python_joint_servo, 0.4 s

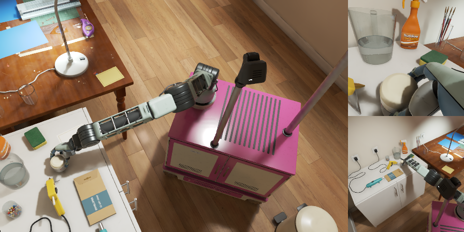R joints 95 -53 130 70 25 27 67, 761 671 38, 8 53 -84, 99 -15 -1, 55, tips 13 6 105, 20 74 106, 5 72 105, -8 35 48, -18 35 43. Camera 210 1075 1296, 9 -54 -84, -95 -29 8
arm.servo_j([1.660, -0.929, 2.268, 1.227, 0.433, 0.478, 1.162])
arm.gripper.move(0.055)
arm.move_thumb(0.013, 0.006, 0.105)
arm.move_index(0.020, 0.074, 0.106)
arm.move_middle(0.005, 0.072, 0.105)
arm.move_ring(-0.008, 0.035, 0.048)
arm.move_little(-0.018, 0.035, 0.043)

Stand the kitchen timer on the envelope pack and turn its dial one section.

arm.servo_j([1.543, -0.884, 2.184, 1.254, 0.412, 0.537, 1.205])
arm.gripper.move(0.040)
arm.move_thumb(0.014, 0.030, 0.102)
arm.move_index(0.019, 0.063, 0.105)
arm.move_middle(0.005, 0.060, 0.103)
arm.move_ring(-0.009, 0.036, 0.047)
